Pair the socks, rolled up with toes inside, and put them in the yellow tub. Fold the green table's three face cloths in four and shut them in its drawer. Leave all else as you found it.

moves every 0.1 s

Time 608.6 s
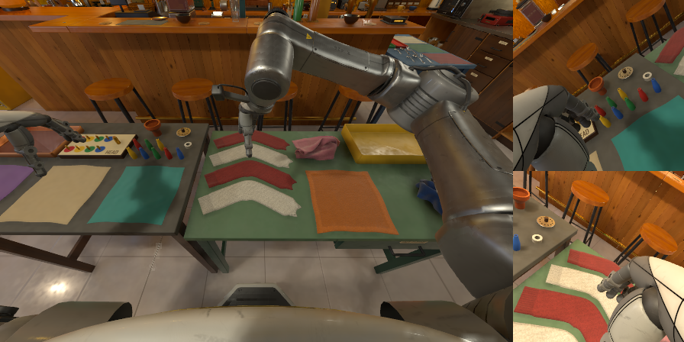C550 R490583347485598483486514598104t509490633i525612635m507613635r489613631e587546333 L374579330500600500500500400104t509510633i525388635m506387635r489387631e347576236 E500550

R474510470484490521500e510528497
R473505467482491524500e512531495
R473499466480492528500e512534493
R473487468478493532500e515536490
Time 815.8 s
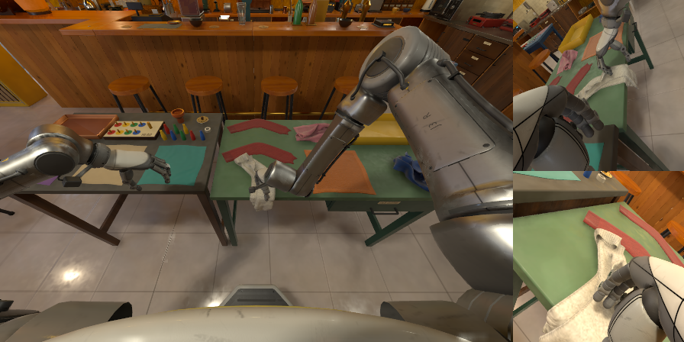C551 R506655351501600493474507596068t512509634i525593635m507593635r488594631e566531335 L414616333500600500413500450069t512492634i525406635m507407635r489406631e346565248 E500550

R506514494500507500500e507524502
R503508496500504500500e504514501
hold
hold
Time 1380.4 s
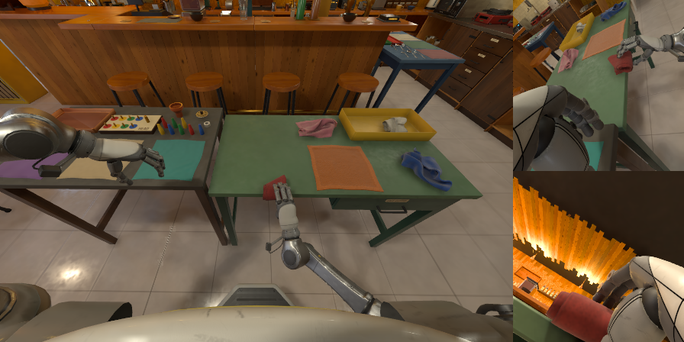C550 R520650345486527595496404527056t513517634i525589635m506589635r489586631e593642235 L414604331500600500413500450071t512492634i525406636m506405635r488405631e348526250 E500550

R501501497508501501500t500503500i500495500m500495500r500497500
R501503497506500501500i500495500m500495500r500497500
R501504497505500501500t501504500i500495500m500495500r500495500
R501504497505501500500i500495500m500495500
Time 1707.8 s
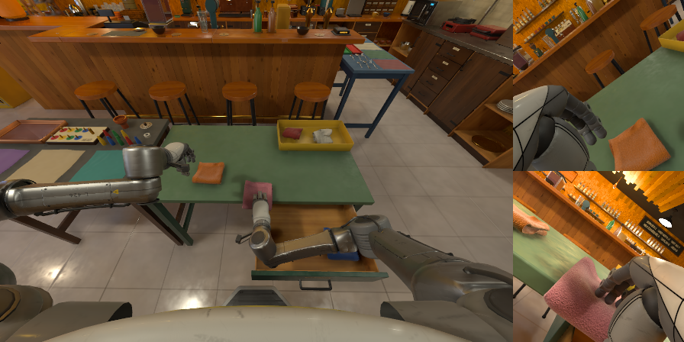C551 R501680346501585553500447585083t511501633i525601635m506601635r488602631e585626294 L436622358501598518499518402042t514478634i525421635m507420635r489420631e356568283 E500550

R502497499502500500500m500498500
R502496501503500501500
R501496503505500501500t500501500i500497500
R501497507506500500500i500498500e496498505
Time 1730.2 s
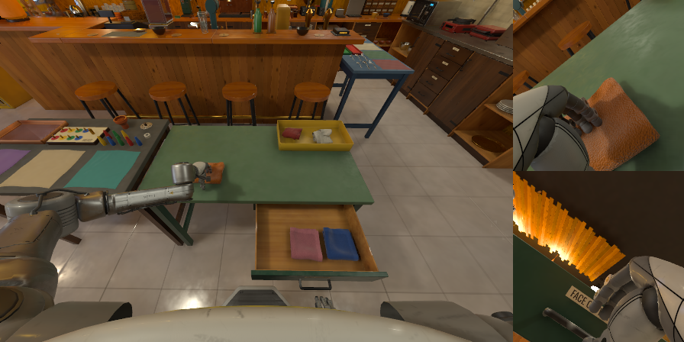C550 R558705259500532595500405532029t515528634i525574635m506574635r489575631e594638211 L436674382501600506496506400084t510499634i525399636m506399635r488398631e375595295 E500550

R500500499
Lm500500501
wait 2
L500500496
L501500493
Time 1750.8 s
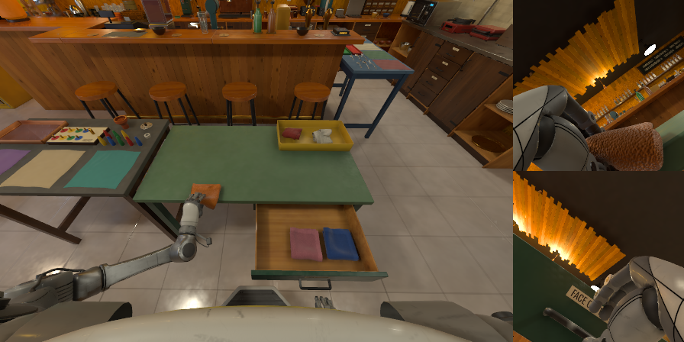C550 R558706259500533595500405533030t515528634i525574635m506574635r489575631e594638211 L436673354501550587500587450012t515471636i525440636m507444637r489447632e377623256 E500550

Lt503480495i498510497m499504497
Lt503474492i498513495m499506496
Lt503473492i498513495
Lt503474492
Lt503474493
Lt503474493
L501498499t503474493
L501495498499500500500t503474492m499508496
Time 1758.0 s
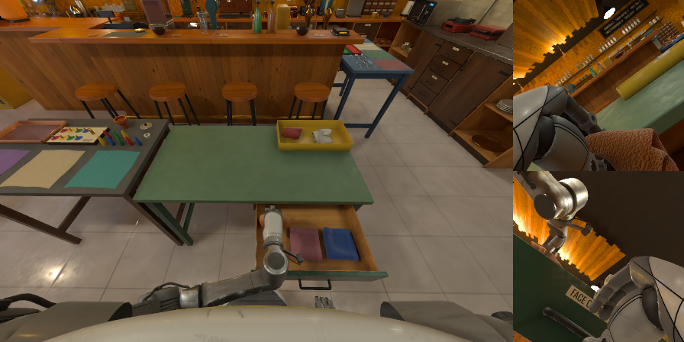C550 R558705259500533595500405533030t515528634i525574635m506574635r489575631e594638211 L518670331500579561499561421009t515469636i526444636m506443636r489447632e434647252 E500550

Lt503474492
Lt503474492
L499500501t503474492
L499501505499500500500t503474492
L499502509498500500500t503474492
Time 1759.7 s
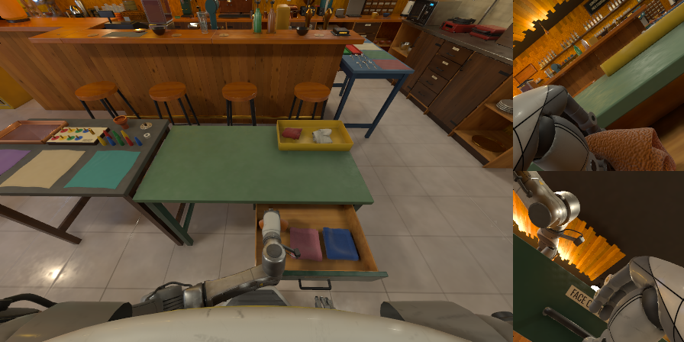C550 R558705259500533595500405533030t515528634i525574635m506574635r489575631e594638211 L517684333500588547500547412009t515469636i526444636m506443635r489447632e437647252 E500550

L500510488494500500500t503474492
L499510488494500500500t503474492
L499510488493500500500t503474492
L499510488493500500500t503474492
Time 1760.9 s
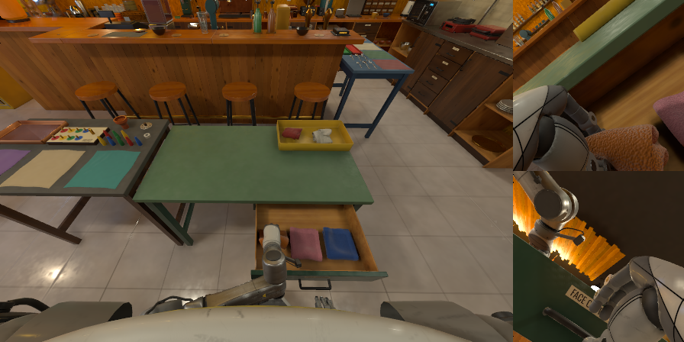C550 R558705259500533595500405533030t515528634i525574635m506574635r489575631e594638211 L518699319500598522500522402009t515469636i526444636m506443635r489447632e439648244 E500550

L499510493494500500500t503474492e500500500
L500507494495500500500t503474492
L499505496496500500500t503474492
L499503497t503474492
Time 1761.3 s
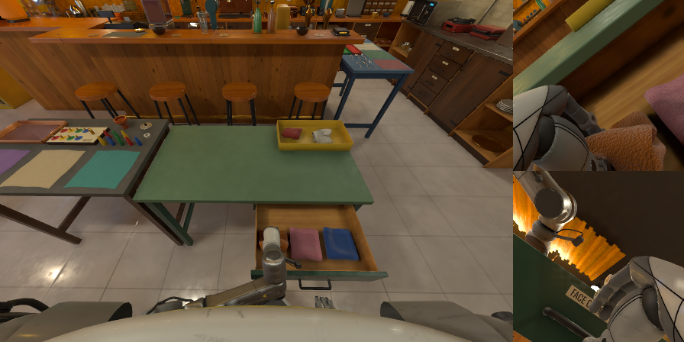C550 R558705259500533595500405533030t515528634i525574635m506574635r489575631e594638211 L518702316500599516500516401009t515469636i526444635m506444635r489447632e439648244 E500550

Lt503474492
Lt503474492
Lt503474492
Lt503474492
L499500500t503476493i497509497m500506498r500500499
L499501500499500500500t503481495i498504498m500503499r500498499
L499502499498500500500t502490498i499496500m501496500r500491500
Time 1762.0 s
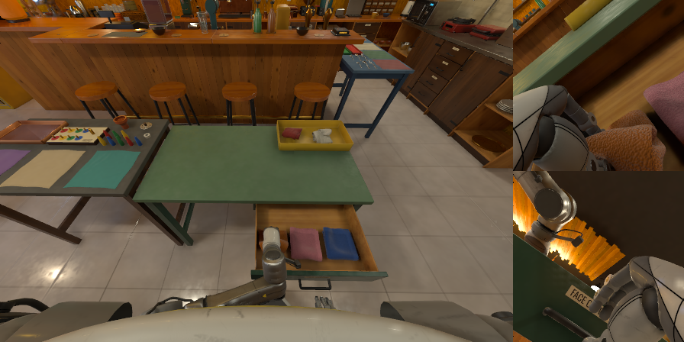C550 R558705259500533595500405533030t515528634i525574635m506574635r489575631e594638211 L518702316500599515500515401009t515469636i525443636m506443636r488446631e439648244 E500550

Lt501492499i499494500m500495500r500494500
L499501499498500499500t502491498i499497499m500496499r500493500
L499501499i499498499m500498499
L499501499498501500500t501493497i500499498m500498499r500496500
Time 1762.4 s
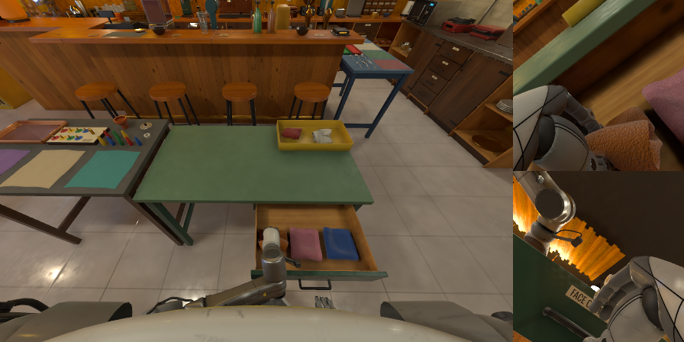C550 R558705259500533595500405533030t515528634i525574635m506574635r489575631e594638211 L518703316501599513500513401013t516465635i525436636m506436635r488437631e439648244 E500550

L499501499498501500500i500498499m500498499
L499500500498500500500t501496497i500498499m500497499r500497500
L499500499498500500500t501497498i500498500
L499500498498500500500t500501499i499496500m500495500r500495500
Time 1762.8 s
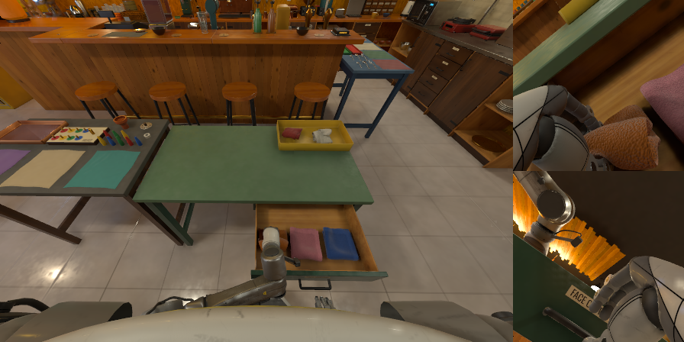C550 R558705259500533595500405533030t515528634i525574635m506574635r489575631e594638211 L518704316500600510499510400015t516464633i525432635m506432634r488434631e439648244 E500550

L499500498498500500500t500503500i499496500
L499500499497500500500t499506499i499494499m500493500r500494500
L499499499497500500500t499506500i500496500m500497501
L499499499498500500500t499508501i501497501m500497501r500495500
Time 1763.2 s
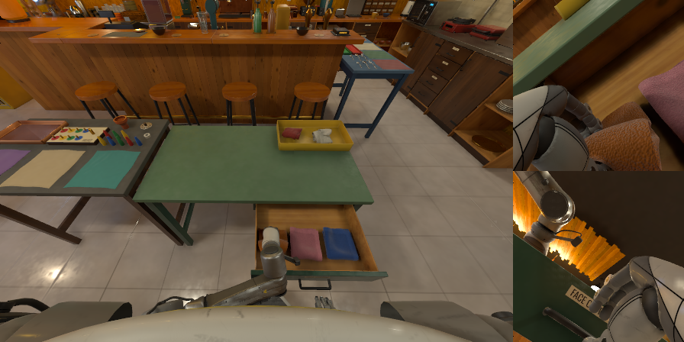C550 R558705259500533595500405533030t515528634i525574635m506574635r489575631e594638211 L517704315500600506499506400027t515469633i524426634m507425635r488428632e440648244 E500550

L500499498498500500500i501498501r500496500
L500499499497500500500t499506501i501496501m500496500r500494500
L499499499497500500500
L499499499497500500500i500498500
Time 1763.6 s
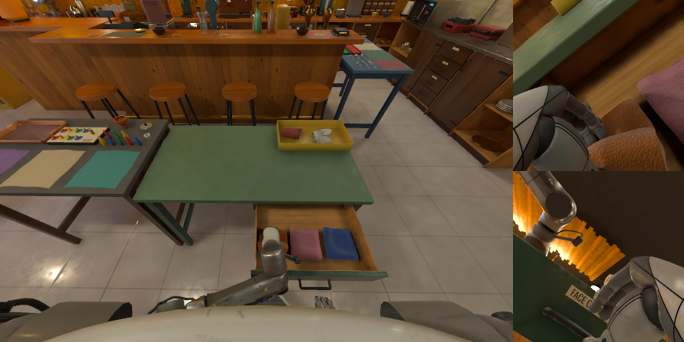C550 R558705259500533595500405533030t515528634i525574635m506574635r489575631e594638211 L518704314500600502499502400039t514477634i525422636m507422636r488421632e440648244 E500550

L499499499497500500500t500499500
L499499499497500500500t500502500i500498500m500498500r500498500
L499499499497500500500t500501500i500498500r500499500
L499499498497500500500t500503500i500497500m500498500r500498500
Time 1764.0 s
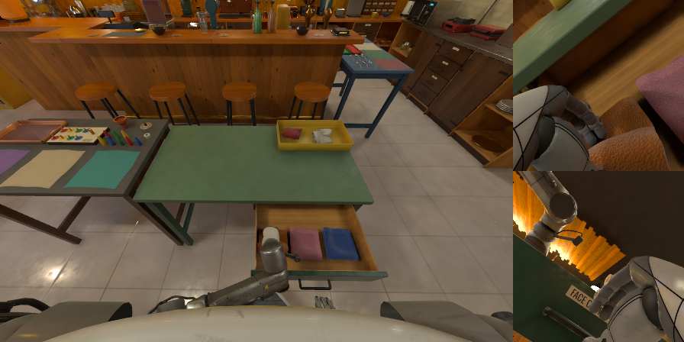C550 R558705259500533595500405533030t515528634i525574635m506574635r489575631e594638211 L517704314500600498499498400042t514478634i525420636m507420636r488419632e441648245 E500550

L499499498496500500500t500501500i500499500
L499499498496500500500t500503500i500498500m500498500r500497500
L499498498497500500500t500501500i500499500r500499500
L499498497497500500500t500503500i500498500m500497500r500498500
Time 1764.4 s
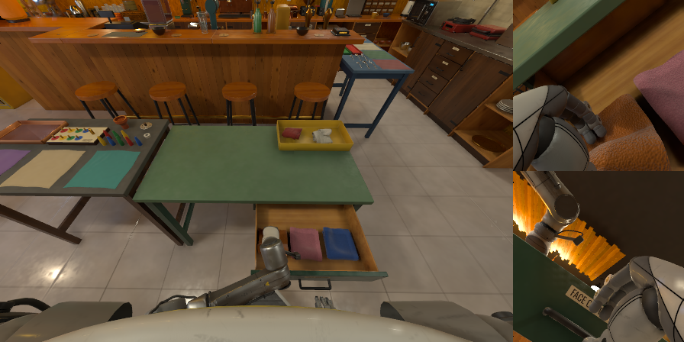C550 R558705259500533595500405533030t515528634i525574635m506574635r489575631e594638211 L517703313500600493499493400046t513480634i525418636m507418636r488417632e442648245 E500550

L499499496497500500500t500500499i500499500m500499500
L499499496496500500500t500503500i500497500m500498500r500497500
L499499496496500500500t500501500i500499500r500499500
L499498496497500500500t499503500i500497500m500497500r500497500
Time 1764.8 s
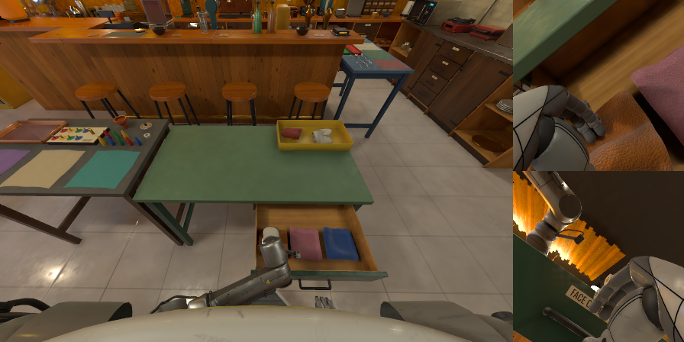C550 R558705259500533595500405533030t515528634i525574635m506574635r489575631e594638211 L517703311500599488499488401051t513482634i525416636m507415636r488415632e443648244 E500550

L499498496497500500500t500500501i500499500m500499500r500499500
L499498496497500500500t499503500i500497500m500498500r500497500
L499498496497500500500t500500499i500499500r500499500
L500498496497500500500t500503500i500497500m500497500r500497500
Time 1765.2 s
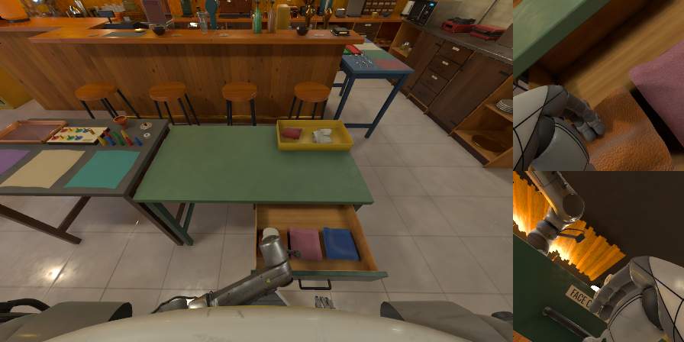C550 R558705259500533595500405533030t515528634i525574635m506574635r489575631e594638211 L517703310500599484499484401055t513484634i525413636m507413636r488413632e443648244 E500550

L500498496t499506500i500494500m500494500r500494500e500500502
L499498497498500500500t498509500i500491500m500492500r500491500
Lt498510500i500490500m500490500r500490500
Lt498511500i500490500m500489500r500490500
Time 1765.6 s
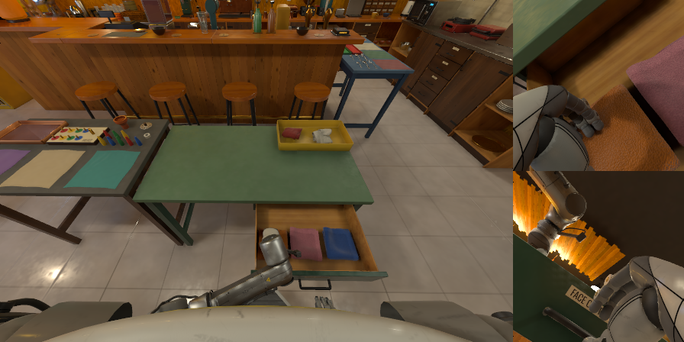C550 R558705259500533595500405533030t515528634i525574635m506574635r489575631e594638211 L517702308500598481499481402072t511493634i525404636m507405636r488404632e443648245 E500550

Lt498511500i500490500m500489500r501490500
Lt498511500i500490500m500489500r501489500
Li500492500
hold
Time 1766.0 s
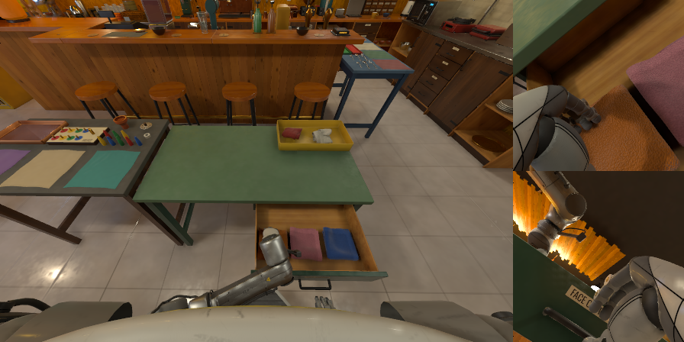C550 R558705259500533595500405533030t515528634i525574635m506574635r489575631e594638211 L517702309500598481499481402100t509507634i525390636m507391636r489390632e443648245 E500550

Lt500501500
hold
L499498499
L499494499
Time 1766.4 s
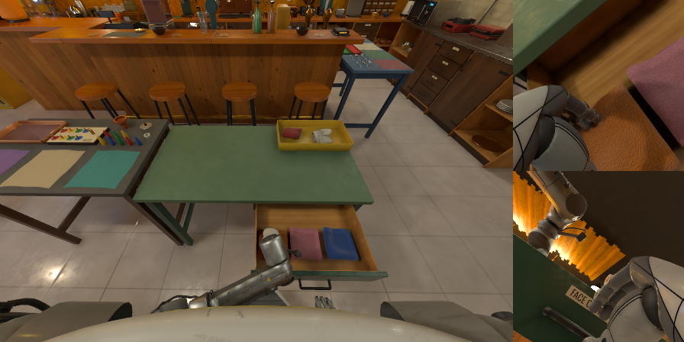C550 R558705259500533595500405533030t515528634i525574635m506574635r489575631e594638211 L517702308500598481499481402101t509508634i525391636m507390636r489390632e443648245 E500550

L499488499
L499481499501499500500
L499476499
L499471499502500500500
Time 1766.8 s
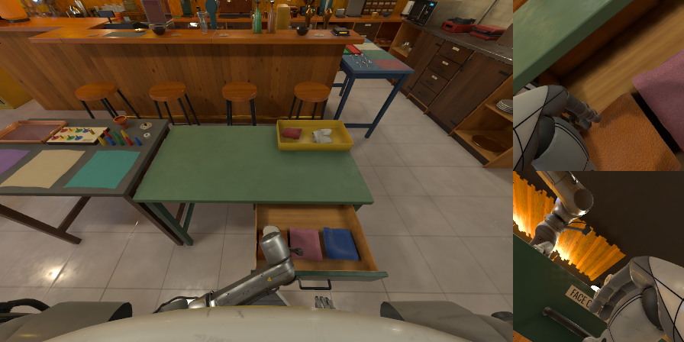C550 R558705259500533595500405533030t515528634i525574635m506574635r489575631e594638211 L517693308500598482500482402101t509508634i525391636m507390636r489390632e444648244 E500550

L498466499503501500500t500499500m500501500r500501500e499500502
L496463499505501500500i500497499m500499499e495500502
L492462500507502500500t500494501i499500500m500501500r500502500e492500502
L489462501509503500500t500499500i500498500r500500499e489500502
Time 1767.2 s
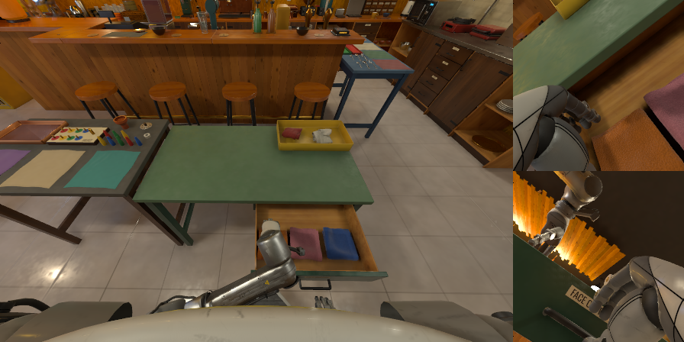C550 R558705259500533595500405533030t515528634i525574635m506574635r489575631e594638211 L515678309500600490497490400097t510504634i525391636m507390635r489391632e442648244 E500550

L485463502509503500500t500499500i500502500m500503500r500502500
L482468503509503500500
L481474503508503499500t500497500i500501500m500501500r500502500
L478480503508504499500t500490501i500503501m500502500
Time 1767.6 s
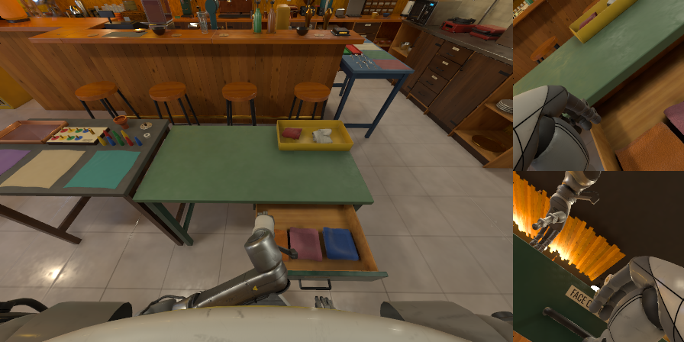C550 R558705259500533595500405533030t515528634i525574635m506574635r489575631e594638211 L508666311501600503493503400094t510503634i525393636m507393635r489393631e435648244 E500550

L475485503507504499500t500499500i500502500m500502500r500502500
L471489503507504500500t499500500i500501500m500501500e464496500
L467490503507504499500t499497500i500502500m500502500r500502500e458493498
L464491503507504499500t500501499i500500499e454491495
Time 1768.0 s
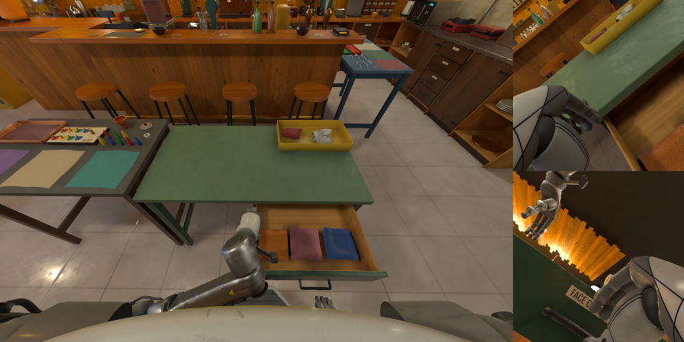C550 R558705259500533595500405533030t515528634i525574635m506574635r489575631e594638211 L496661312503599513487514402087t510499635i525395636m507395635r489395631e421647244 E500550

L462492503507504499500t500501499i500502499m500503500r500502500
L460494502507505499500t499502500i500498500m500501500
L459495502507505499500t500494501i500502501m500503500r500502500
L460497502507504499500t500499500i500501500m499500500e449477487
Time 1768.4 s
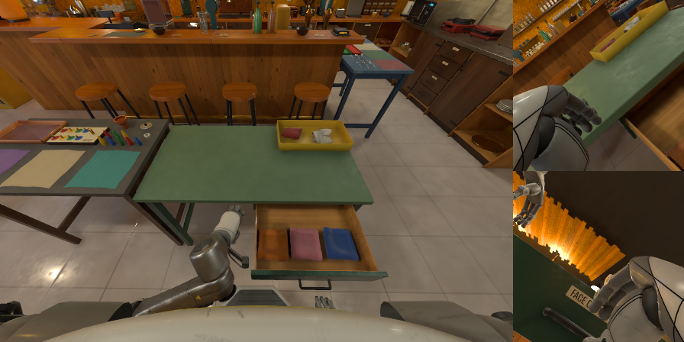C550 R558705259500533595500405533030t515528634i525574635m506574635r489575631e594638211 L480659314505597523481523405085t511498635i525396636m507398635r489397631e401640239 E500550

L461498502507504499500t500495500i500504500m500501500r500502500
L463499502506504499500t499504499i500498499m500501500
L464500502505503499500t500501499i500501499m500502500
L464501502504503499500t500501500i500499500m500501500
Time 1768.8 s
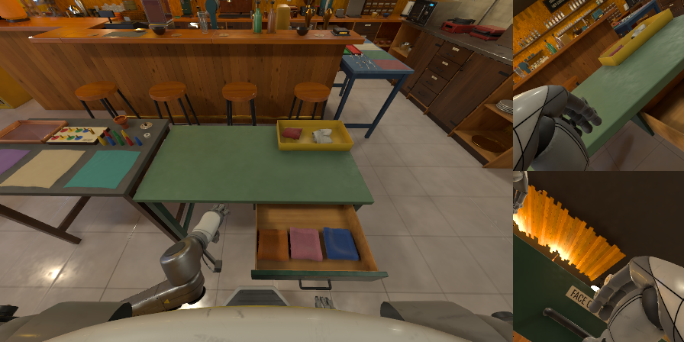C550 R558705259500533595500405533030t515528634i525574635m506574635r489575631e595638211 L465658315508595530476531408084t510499634i525398635m506399635r489398631e382629233 E500550

L464502501505504498500t500493501i500503501m500502500r500501500e463467483
L464503501505504498500t500499500i500503500e466466482
L465504501504503499500t500498500i500502500m500501500r500502500e473469481
L469504501504503499500t500494500i500504500m500502500e481474481
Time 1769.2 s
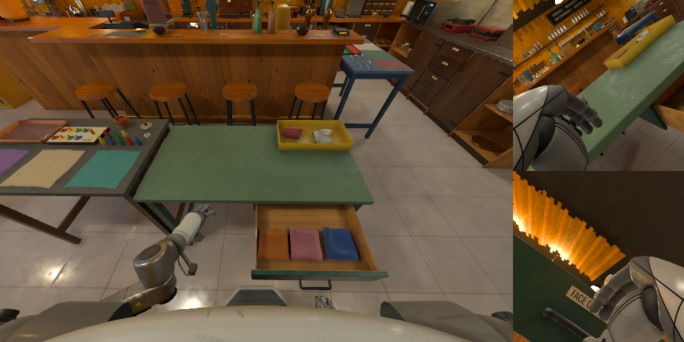C550 R558705259500533595500405533030t515528634i525574635m506574635r489575631e595638211 L451659316512593535472537412079t511496634i525400636m506400635r489400631e368616226 E500550

L474505500504502499500t500501500i500501500m500501500e487480482
L480504500503501499500t500498500i500502500m500502500e492487486
L487502500502501500500t499504499i500499499m500499500e496493490
L494501500i500499500m500499500
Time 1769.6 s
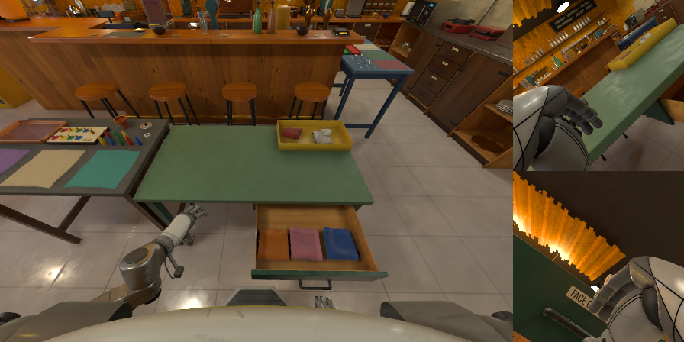C550 R558705259500533595500405533030t515528634i525574635m506574635r489575631e595638211 L443661317514591538470541414077t511495634i525402635m506401635r489400631e364609220 E500550

Li500499500m500499500
L500500500
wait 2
R500500502499500500500
R500501505498500500500r500499500
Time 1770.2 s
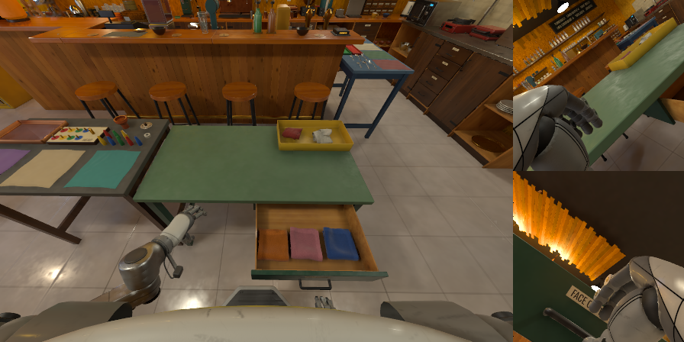C550 R558705259500533594500406533030t515528634i525574635m506574635r489575631e595638211 L443661317513591539470541414080t511497634i525401636m506401635r489400631e364609219 E500550

R500501508497500500500t500504500i500499500m500499500
R500502510496500500500t500501500r500499500
R500502512495501500500t500503500i500499500
R501503514495501499500t500508498i500496499m500497499r500499500
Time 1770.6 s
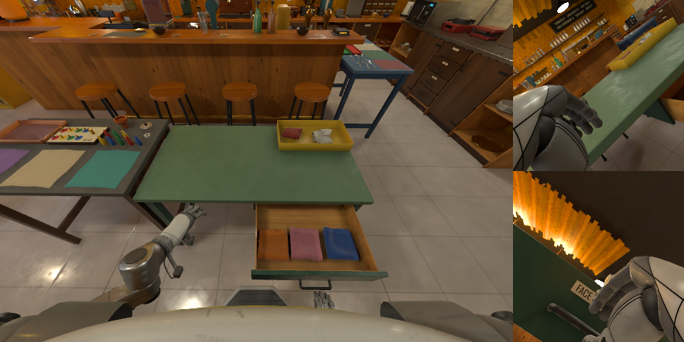C550 R558706263501538592500408538027t515530634i525573635m506573635r489573631e598637213 L443661317513591539470541414080t511497634i525401636m506401635r489400631e364609219 E500550

R500502515496500500500t499500500i500501500m501500500
R500502515497500500500i500500501m500500501
R501502513498500500500i500501501m500501501
R501502511
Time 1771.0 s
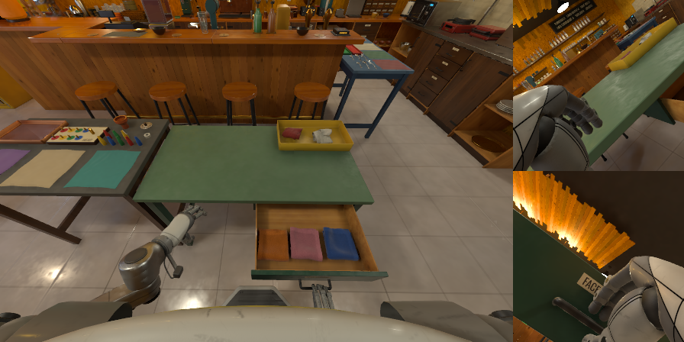C550 R558708269501543590500410543026t515530634i525572636m507572636r489573631e600637215 L443661317513591539470541414080t511497634i525401636m506401635r489400631e364609219 E500550

R500501508499500500500
R500501505
hold
R500500500
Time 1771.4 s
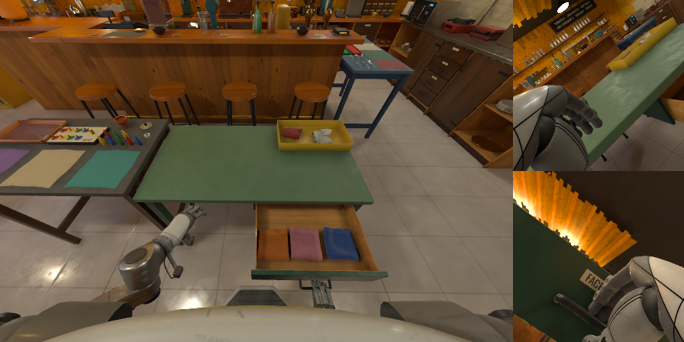C550 R558708272501544590500410544026t515530634i525572636m507572636r489573631e600637216 L443661317513591539470541414080t511497634i525401636m506401635r489400631e364609219 E500550

Rt500501500i500497500m500497500r500498500
Rt501504501i500494500m500494500r500495500
Rr500495500
Rt501505500i500494500m500494500r500495500
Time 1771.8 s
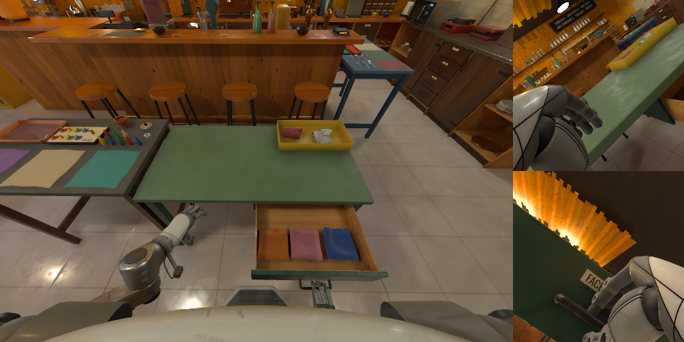C550 R558708272501543590500410543017t516533635i525566636m507567636r489568631e600637216 L443661317513591539470541414080t511497634i525401636m506401635r489400631e364609219 E500550

Rt501506500i500494500m500494500r500495500
Rt501506500i500494500m500494500r500495500
Rt501505500i500494500m500494500r500495500
Rt501506500i500494500m500494500r500495500
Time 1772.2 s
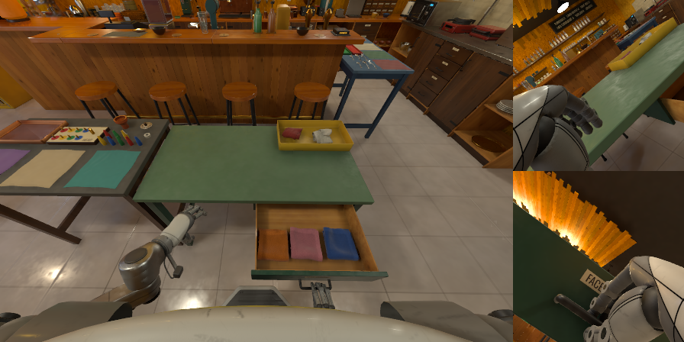C550 R558708272501543590500410543003t517540635i525560636m507559636r489562631e600637216 L443661317513591539470541414080t511497634i525401636m506401635r489400631e364609219 E500550

Rt501505500i500495500m500495500r500495500
Rt500502499i500497499m500498499r500499500
Rt502515494i498490495m500496497r500497499
Rt503528487i496483492m499493495r500495498
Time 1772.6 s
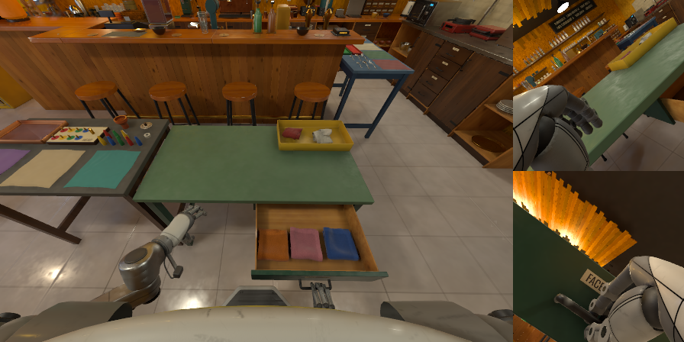C550 R558708272501544590500410544000t517543634i525557635m507556635r489560632e600637216 L443661317513591539470541414080t511497634i525401636m506401635r489400631e364609219 E500550

Rt504534482i496480490m499490494r500494497
Rt504532484m499492496r500494497
Rt503531484
Rt503530485
Rt503530485
Rt502530485
Rt502530485
Rt502530484
Rt502530484m500495497
Rt501530485
Rt501530485
Rt501530485
Rt501530485
R500497497t504531484m500493496r500496499
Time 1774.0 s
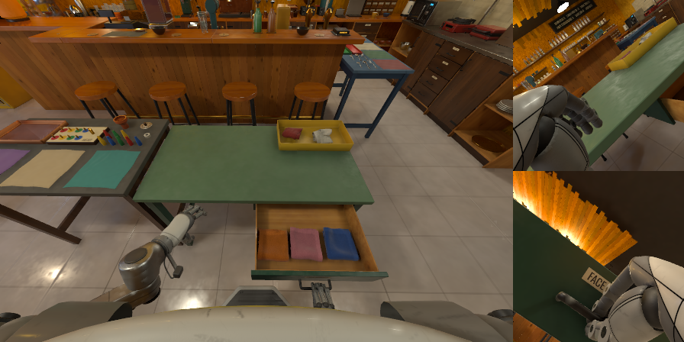C550 R558709272501544590500410544000t518545633i521556635m506554634r489558631e600637217 L443661316513591538470541414080t511497634i525401636m506401635r489400631e364609219 E500550

R500497500t504531484
R500497503t504531484
R500497508t504531485r500496498
R501497513t504531484
